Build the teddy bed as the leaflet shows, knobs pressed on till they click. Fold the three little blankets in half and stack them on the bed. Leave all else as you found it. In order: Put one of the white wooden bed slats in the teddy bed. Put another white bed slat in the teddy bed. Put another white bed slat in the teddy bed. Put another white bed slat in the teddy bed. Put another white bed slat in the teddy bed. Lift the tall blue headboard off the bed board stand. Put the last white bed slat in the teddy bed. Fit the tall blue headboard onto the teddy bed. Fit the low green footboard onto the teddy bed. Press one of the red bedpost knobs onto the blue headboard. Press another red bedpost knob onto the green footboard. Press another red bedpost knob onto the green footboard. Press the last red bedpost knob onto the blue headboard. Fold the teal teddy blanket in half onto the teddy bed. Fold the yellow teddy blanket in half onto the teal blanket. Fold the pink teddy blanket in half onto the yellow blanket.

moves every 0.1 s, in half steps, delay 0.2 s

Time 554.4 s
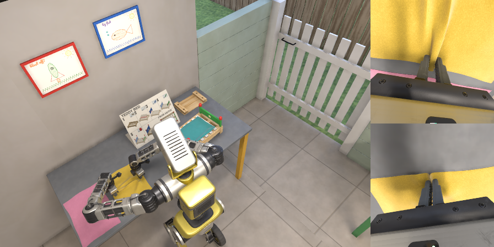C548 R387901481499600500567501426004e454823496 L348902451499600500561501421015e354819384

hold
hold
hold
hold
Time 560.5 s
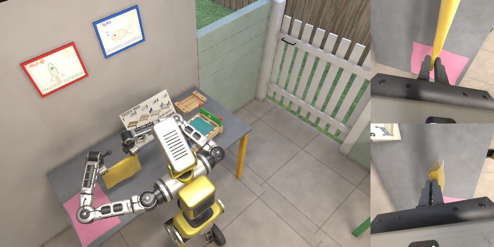C548 R389830482487598517574520436004e462781500 L349830451487598517559521422011e355801374

R507424504507498504500 L506424506508500507500
R507426504506498506504 L507424504506500506500
R504428505508500507500e516462481 L506428506507500504500
R504434505507500504500 L504434505507500504500
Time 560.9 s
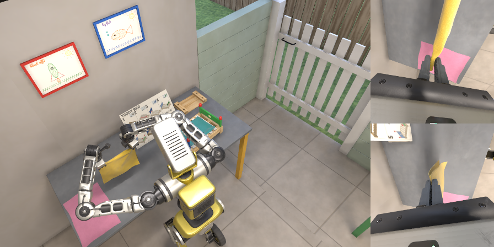C548 R391813483483596522574527439003e465773498 L351813452483596522558528424011e355796377

R505444503505498503500 L503444502506500506500
R503462502505498503500 L503462502
R501476503 L502476501502500501500
R500490500 L500488500
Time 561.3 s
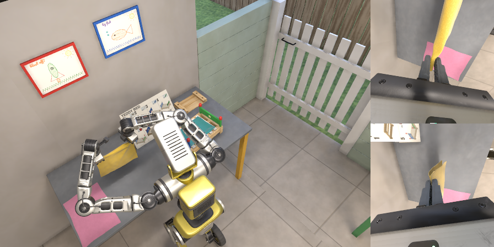C548 R392799484479594526574532441003e468766495 L352799453480594527557534425011e356791381

hold
R500500500
hold
hold
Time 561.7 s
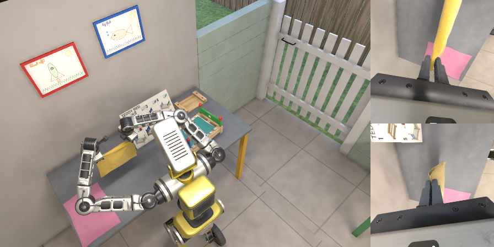C548 R392797484479594527574533441003e468765494 L352797453480594527557534425011e356789382

hold
hold
hold
hold
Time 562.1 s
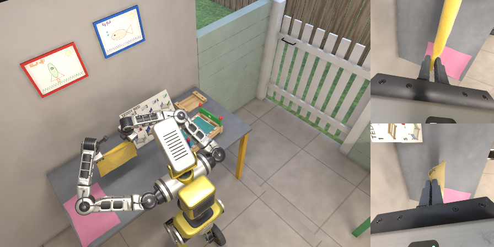C548 R392797484479594527574533441003e468765493 L352797453480594527557534425011e356789382

hold
hold
hold
hold
B500500499
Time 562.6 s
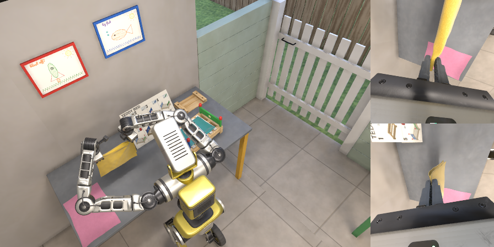C548 R392797484479594527574533441003e468765493 L352797453480594527557534425011e356789382

B499500494
B499500487
B498500480
B498500474
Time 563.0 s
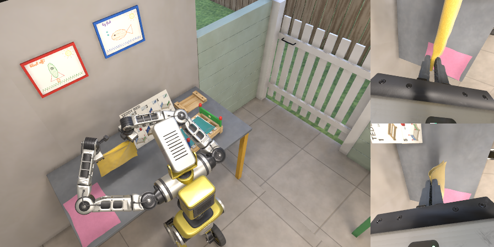C548 R393797484479594527573533440003e469765493 L352797455480594527556534425011e356789382

R502500501 L501500503 B497500467
B497500461
B496500456
B495500450
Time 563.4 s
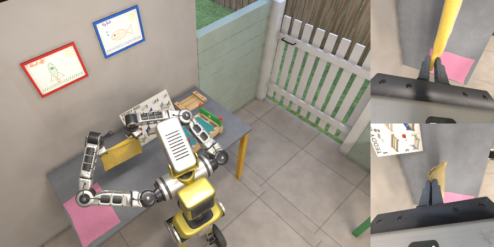C548 R400797491482594529567533434003e476765493 L357797465482594529549534420011e354789392

B495500445
R502498501 L502500501 B495501440
R501500502500502500500 B494501436
B494500431
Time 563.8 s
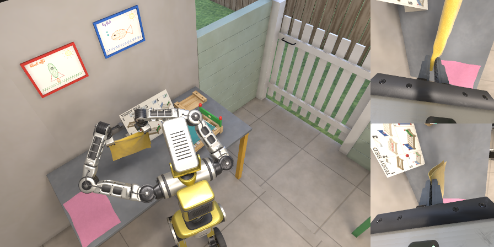C548 R415797501487594531556533424003e489765491 L368797483487594531536534413011e353789410

B494500428
B493501425
B493501423
B493500421
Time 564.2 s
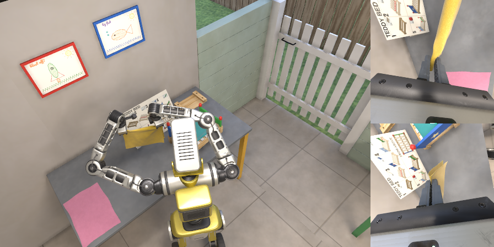C548 R436797511494594534537533413002e506765485 L387797503494594533516534407011e356789434

R502500500 B493500419
L502498502 B493501418
B493501418
B493500418
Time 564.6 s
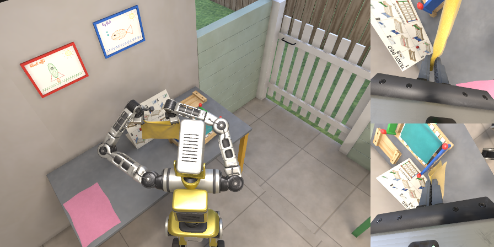C548 R463797516502594534515533407002e524765474 L413797520503594534493534406011e366789461

B493500418
B493501420
B493501422
B493500425
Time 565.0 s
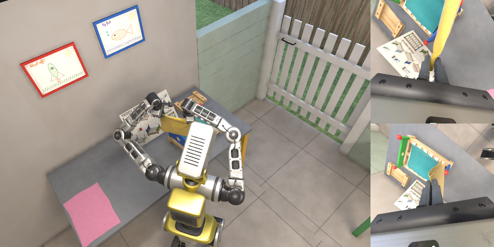C548 R491797514511594532491533406002e539765458 L444797531511594532469534411011e383789486

B493500427
B494500431
L497500500 B494501435
B495501439
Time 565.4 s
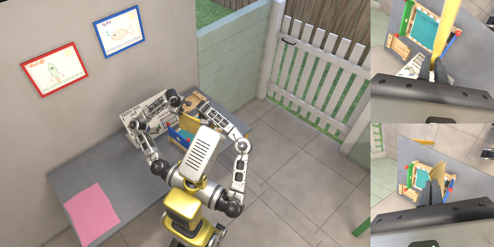C548 R515797506518594529469533411003e549765440 L473797533518594528449534421011e404789504

B495500443
B495500449
R500498500 B496500454
L497500500 B497500460
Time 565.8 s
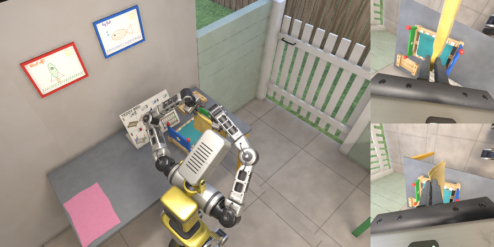C548 R532797496523594525453533418003e554765424 L496797531523594525436534431011e423789514

R499500502 B497500466
B497500472
B498500479
R497500501 B499500486
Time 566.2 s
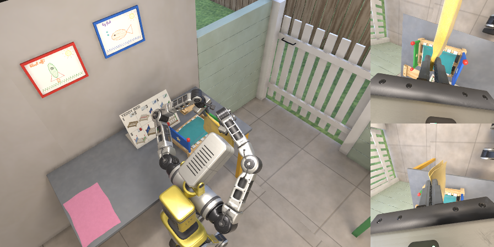C548 R542797488526594522444533424003e555765413 L510797527526594522428534440011e437789519

L497500501 B499500492
L497500501 B502500497
B510500500
B522500501
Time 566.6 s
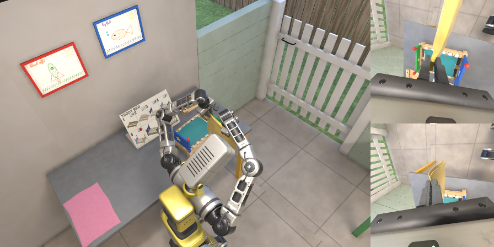C548 R545797485527594521441533427003e555765409 L514797525527594521426534442011e443789521

B534500501
B544500500
B552500500
R502502501 B558500500
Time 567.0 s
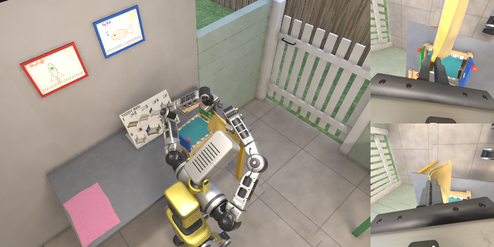C548 R553797492527594521441534426003e562765414 L523797532527594521426534442011e449789526

B562500501
B563500501
B562500501
B558500500
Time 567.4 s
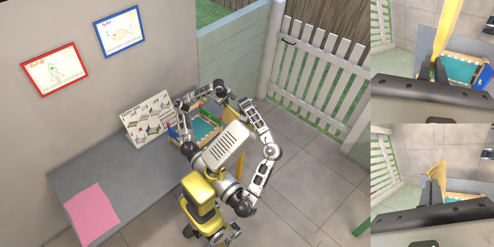C548 R575797508527594521441533426003e582765429 L544797547527594521426534442011e470789541

B552500500
B544500500
B534500501
B523500500
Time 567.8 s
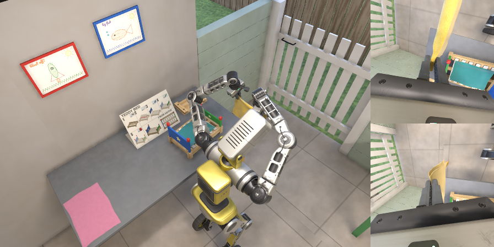C548 R595797523527594521441533426003e603765445 L564797563527594521426534442011e491789556

B511500500
B503500502
B500500507
B500500513
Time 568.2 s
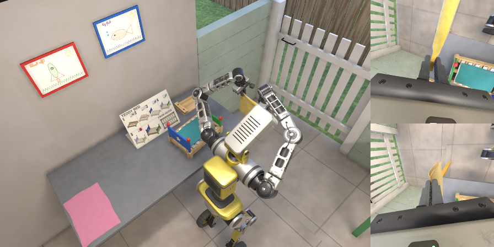C548 R602797528527594521441533426003e612765452 L571797568527594521426534442011e500789563

B501500519
B502500526
R499500502500498500500 L497500501 B503500532
B503500538
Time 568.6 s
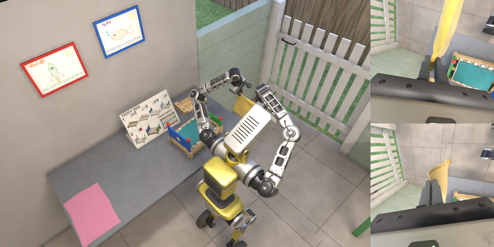C548 R598797531526594522445533423003e612765455 L565797569526594522429534439011e495789562

B504500544
R498500499 B504500549
B504500554
B504501559
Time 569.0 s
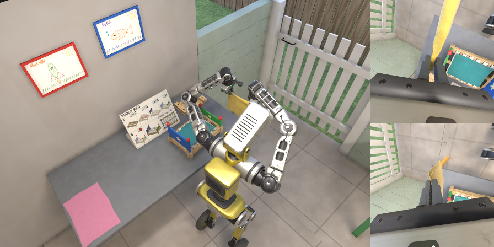C548 R587797540523594526456533417003e611765465 L549797573523594525437534430011e482789557

B504501563
R499500501 L499500501 B504500567
B505500571
L499500498 B505500574
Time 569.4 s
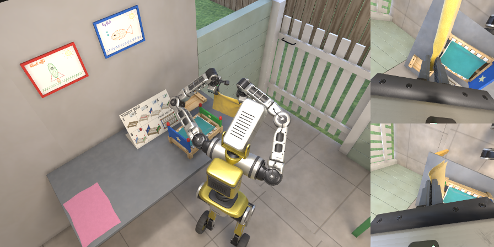C548 R568797549517594529472533410003e606765479 L525797575518594529451534420011e463789547

B505500576
B505501578
B506501580
B506500582
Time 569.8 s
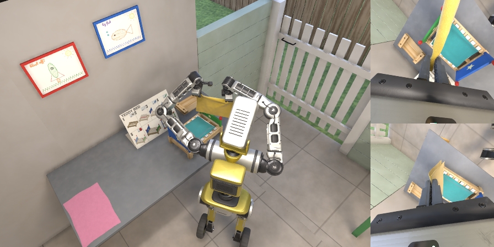C548 R544797555510594533494533406003e597765496 L496797571511594532471534410011e442790529

B505500583
B505501582
B506501582
B506500581
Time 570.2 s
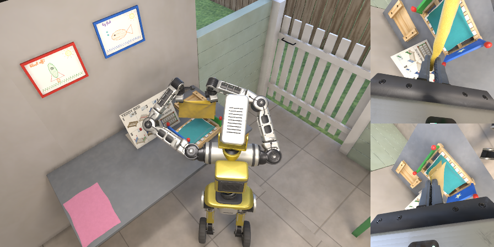C548 R516797556502594534518533407002e582765512 L466797558502594534495534406011e424790505

R500500500 B505500580
B505500578
B505500575
B505500572
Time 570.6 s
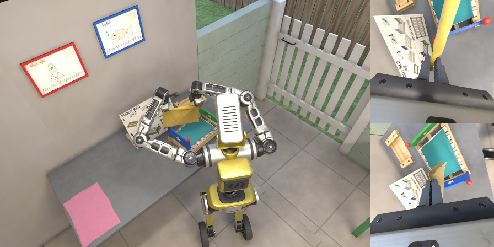C548 R489797549493594533540533415002e564765523 L440797539494594533519534408011e413790477

B505501570
B505501566
R500500500 B504500562
B503500557
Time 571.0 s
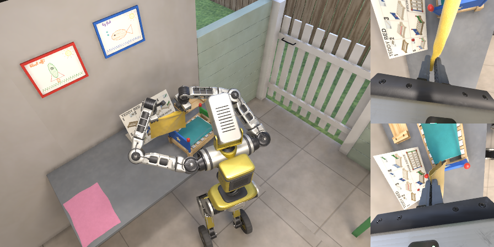C548 R467797538486594531558533426003e546765530 L422797517486594531539534414011e409790450

L502498501 B503500552
B503500547
B503500542
R502500501 B503500536
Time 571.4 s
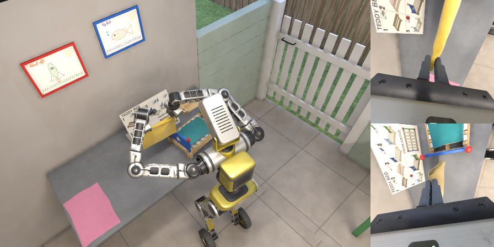C548 R453797526481594528570533437003e531765531 L411797498481594528553534422011e411790428

B502500529
L501500503 B502500523
B501500517
R501500503 B501500511
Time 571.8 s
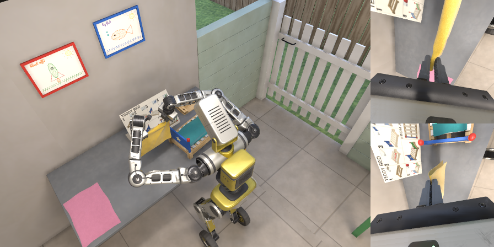C548 R445797518478594526576533445002e522765531 L407797486478594526561534428011e414789415

hold
hold
hold
L500500500
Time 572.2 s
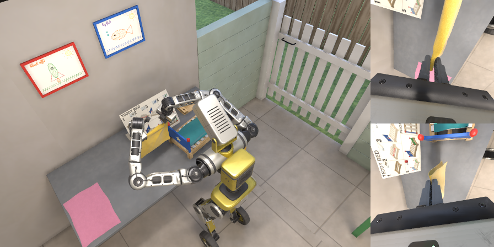C548 R443797516477594525578533447002e518765531 L406797483478594525563534430011e415789411

hold
hold
hold
hold
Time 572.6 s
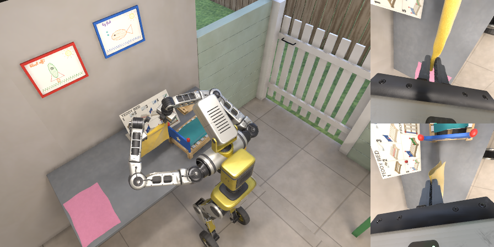C548 R443797516477594525578533447002e519765531 L406797483478594525563534430011e415789412

hold
hold
hold
hold
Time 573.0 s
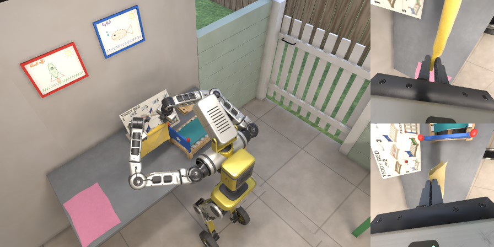C548 R443797516477594525578533447002e519765531 L406797483478594525563534430011e415789412

hold
hold
hold
hold
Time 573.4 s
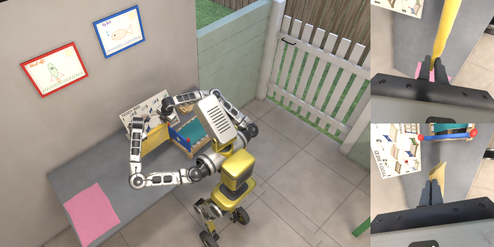C548 R443797516477594525578533447002e519765531 L406797483478594525563534430011e415789412

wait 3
R504500508 L504500508
R511500520 L511500520e501488508
R519500535 L520500534e503478517
R527500546 L527500546500500503500
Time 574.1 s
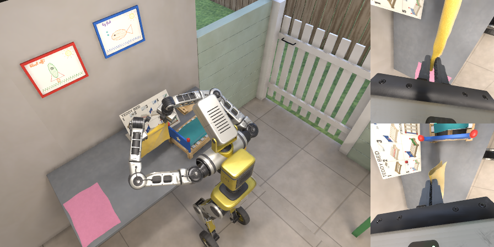C548 R444797517477594525578533447002e519765532 L406797484478594526563534430011e415789412

R534500556 L533500557
R537502562 L536500564
R538500568500502500500 L536500567502500501500
R538500568 L538500568
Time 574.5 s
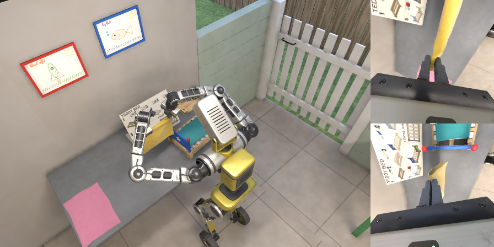C548 R450797528477594525578534447002e525766540 L412797495476594526562535430011e415785419

R539500566e545504536 L537500565502500504500e512476557
R539500566501500498500 L537500565
R540498565 L537498565
R537500565 L538500568502500501500
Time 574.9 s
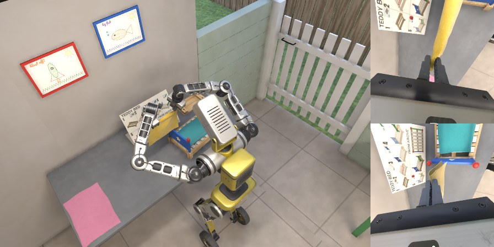C548 R458797543477594525577534446002e535767550 L421797510474593526562537430011e416780432

R536500567 L538500568
R538500568 L540500565500500503500
R537500565501498498500 L539500564500498503500e530482558
R536500567 L539500564e535482558
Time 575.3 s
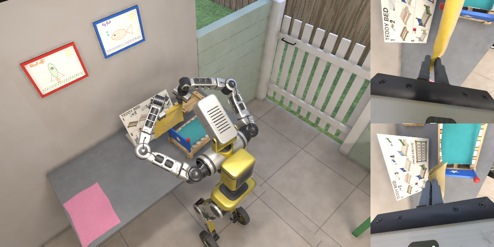C548 R467797558477594526577534446002e544770558 L429797525474593527561537431011e421777447

R536500567 L540500565502498501500
R536500567e537508514 L540500565
R536500567500498500500 L539500566502498501500
R537500565 L537500565502498504500
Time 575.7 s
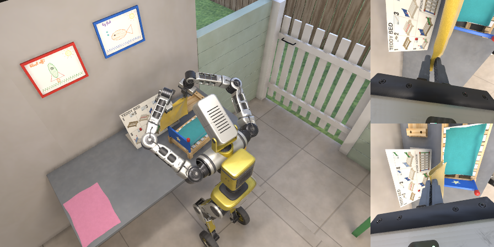C548 R475797573477594526578533447002e553773563 L438797540472592526562538432011e428773461

R539500566501498498500 L540500565
R538500568 L540500565502498501500
R534504567 L535504566502498501500
R527510566501498498500 L529512564500498503500
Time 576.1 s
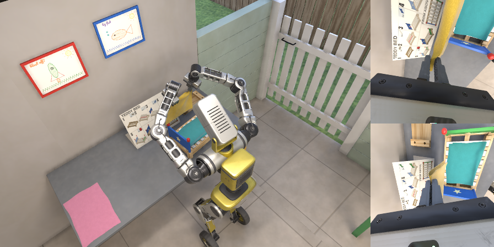C548 R483797588477594526579533448003e560775565 L447797554470592526563539433011e440772474

R513526555 L514528554
R496542544503500500500e498516506 L497542542502498504500
R483550535e491516506 L482552533501498506500
R479554527 L476554527
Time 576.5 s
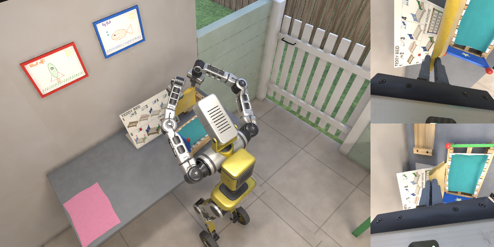C548 R488801601478594526580532449003e563779567 L452802567469591526563540434011e453775486

R478556524 L478554524499500502500
R481556521501500498500 L482556519498500503500
R485552514 L487552515499498504500
R489548509 L491548509
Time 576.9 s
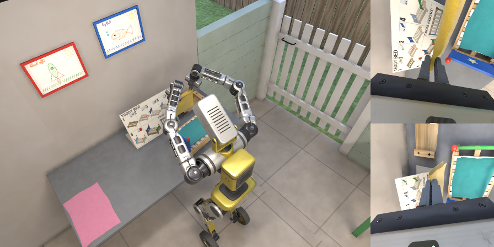C548 R483814607478594526580533449003e560784569 L447814573466591525563542434011e455782490

R495546507 L495548504499500502500
R499548502501500498500 L496548502
R499548502e507514505 L499546502499498502500
R500548500 L500548500
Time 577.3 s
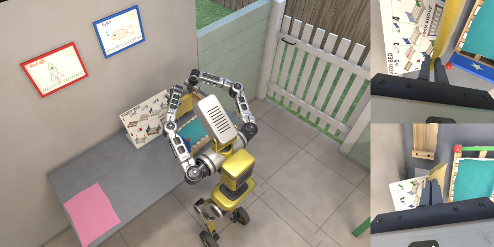C548 R481825609479594527580533449003e559789570 L445825575464590524562542434011e453788492

R500546500 L500548500497498500500
R500548500 L500548500496500502500e501516506
R501548498501502498500 L501546498498500503500
R505546496 L506544495499498502500
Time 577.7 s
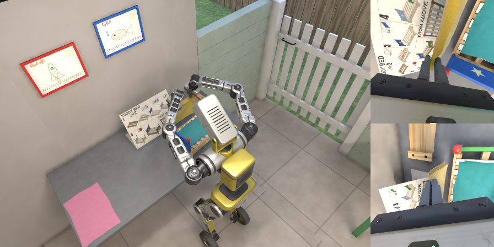C548 R481835610479594527580532449003e560793572 L445836575463590522563542435011e452793492

R509536491502500501500 L510536490499498502500
R515528486 L514528483500500503500
R519518479503500502500 L518516478
R520510478503500502500 L519508477502500501500
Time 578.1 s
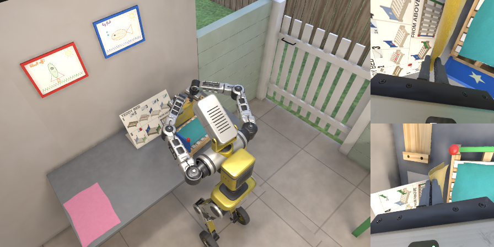C548 R483845608480594529579533449003e562797573 L447845574461589521562543435011e450796492

R520504478502500501500 L522502476503500502500
R522500476502500501500e530494499 L523500477
R522498476503500502500e531490497 L520500478500500503500
R523500477 L522500476502500504500
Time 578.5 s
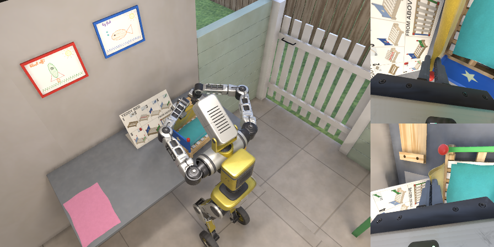C548 R487847603478593531579535449003e569798573 L451847568459588523561545435011e446796490

R523502477502500501500 L522500476
R520500478502500504500 L522500476502498501500e493488493
R520500478 L523502477502500501500e495488494
R522504476502498501500 L522504479503500502500
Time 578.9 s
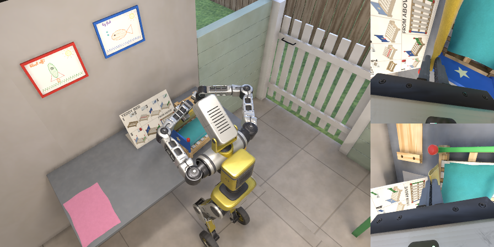C548 R492847598477592533578538450003e576797573 L456847563457587525561548436011e443795488

R520508478502498501500 L519508479
R521510480503500502500 L519510479500500503500
R518512481 L518512481502500504500
R517514483502500501500 L517514483505500503500
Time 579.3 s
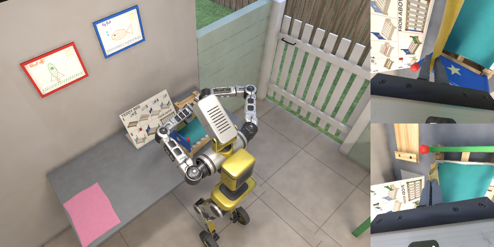C548 R497848593475591534578540451003e582798572 L461848559456586526560550437011e442793487

R516516484503500502500 L514516483503500502500
R514516483 L514518483502500504500
R513518485502500501500 L515518486504500505500
R513520485503500502500 L515518486
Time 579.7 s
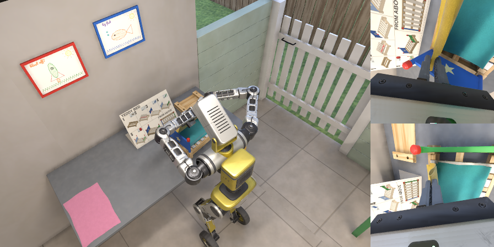C548 R501851589473589536577542452003e587800571 L464851555454584529559553439011e442794486

R515518486 L513518485503500502500
R515518486500500503500 L513518485505500503500
R513520485502500504500 L512520486e507500505
R515520486 L514520488502500504500e511490505
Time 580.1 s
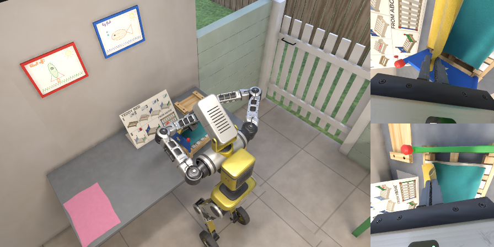C548 R504855586472588538576544453003e591802571 L468855551451582531557557441011e442795487

R515518486502500501500 L515518486504500505500e511492505
R512518486503500502500 L513516485
R511516488 L511514488503500502500
R510512490 L509514491
